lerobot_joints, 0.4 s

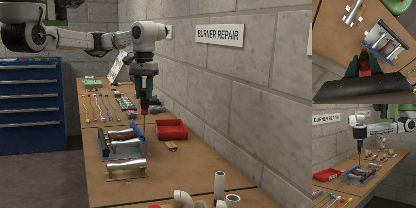R joints -54 83 83 114 -86 -99 -107, 721 -18 242, 0 0 -100, -74 67 0, 31. Torso joints 476. Base. Camera 476 -1125 481, 25 94 -23, 97 -25 1
{"j1.pos": -53.7, "j2.pos": 82.7, "j3.pos": 82.7, "j4.pos": 113.8, "j5.pos": -86.0, "j6.pos": -99.5, "j7.pos": -107.3, "grip.pos": 33, "t1.pos": 475.9, "forward.pos": 0.0, "left.pos": 0.0, "turn_left.pos": 0.0}

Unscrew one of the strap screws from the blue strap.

{"j1.pos": -53.5, "j2.pos": 81.6, "j3.pos": 81.9, "j4.pos": 113.3, "j5.pos": -85.4, "j6.pos": -100.6, "j7.pos": -144.8, "grip.pos": 0, "t1.pos": 474.0, "forward.pos": -0.1, "left.pos": 0.0, "turn_left.pos": 0.0}
